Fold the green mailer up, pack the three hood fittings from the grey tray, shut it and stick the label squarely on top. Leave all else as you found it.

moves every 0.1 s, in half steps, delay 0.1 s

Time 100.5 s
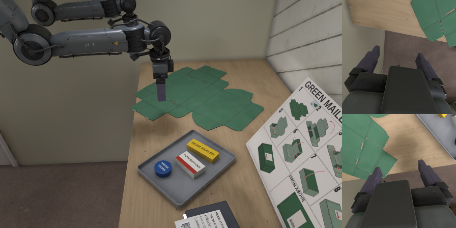C536 R489621448500600500503500400094e402563423 L453618541500600500503500400094e363569537

hold
B502500495
B506500483
B511500466
B516500451
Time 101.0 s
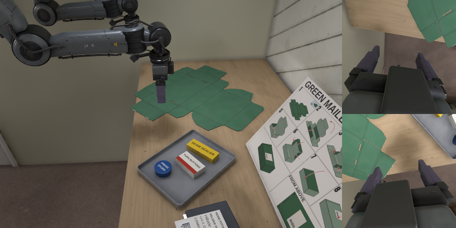C536 R489621441500600500497500400094e401563421 L459618536500600500497500400094e368569537

B520501441
B522502436
B522503435
B521503438
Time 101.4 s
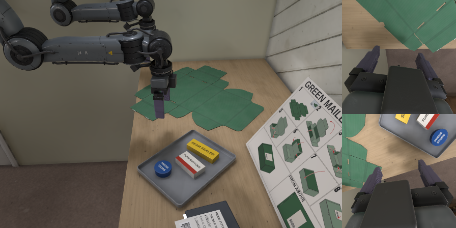C536 R491621420500600500481500402094e400563416 L476618519500600500481500402094e384569536

B518502447
B513502461
B508501476
hold
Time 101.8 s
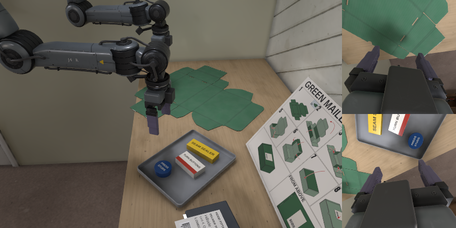C536 R488621401500600500466500406094e398563410 L489618501500600500466500406094e403569531

hold
hold
hold
hold
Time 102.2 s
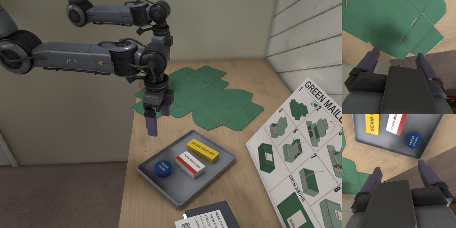C536 R488621402500600500466500406094e398563410 L489618502500600500466500406094e403569531

R501496518498504495492 L525496512498504495492
R501490539494508489479 L552492525494508489479
R505486558491512485500 L576490535491510485500
R506484565490514483466 L591488541490514483466
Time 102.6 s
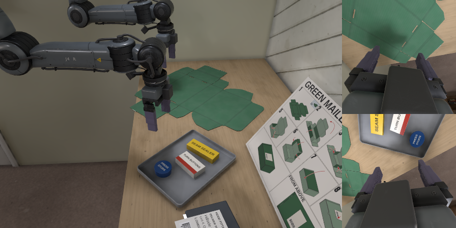C536 R489619409507600495461498408079e395564410 L499616506507600495461498408094e407569526

R506482569490514483500 L599486544490514481500
R504482571490514483482 L599486544490514481463
R504482571489514480500 L598486546489514480500
R506482571489514480487 L598486546489514480479
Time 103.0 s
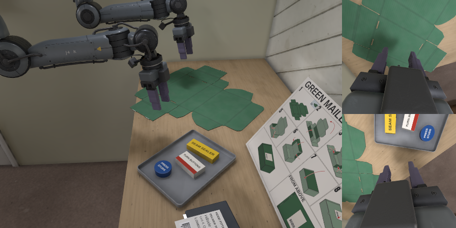C536 R490615425520597485450497413046e393564406 L521613516520597485451497413046e420567516

R506484571490514481500 L599486544490514481500
R506482571490514481486 L600484547490514481486
R505482569490514483500 L600484547490514481500
R505484569490514483488 L598486546489514480488
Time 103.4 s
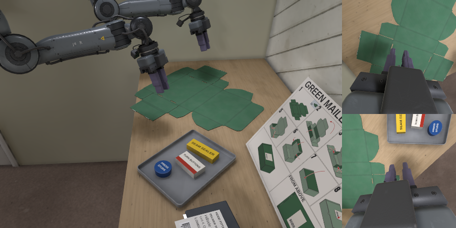C536 R491611441531591474441497420020e402560403 L543610525530592474441497419019e440561513

R506484571490514483500 L599486549489514480500
R505482569490514483493 L596486545490514481494
R504484555491510485500 L578486538493512484500
R502490538494508489500 L553490528494508489500
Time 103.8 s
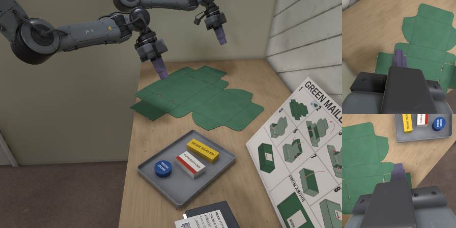C536 R493607455540584463433499426000e414554409 L563607534539585463432499426000e459551522

R499496519 L527498513
L509498506501500498500
L500500500
hold
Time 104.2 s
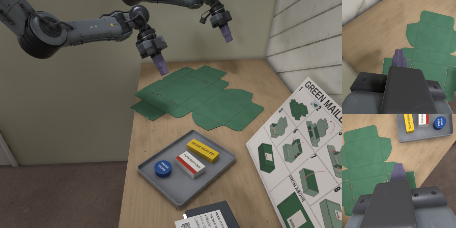C536 R493607457541583461431500427000e416552411 L567607536540583461431500428000e462548525

hold
hold
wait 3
R500504500 L499504502
R500514500e500514500 L499514502e499514497
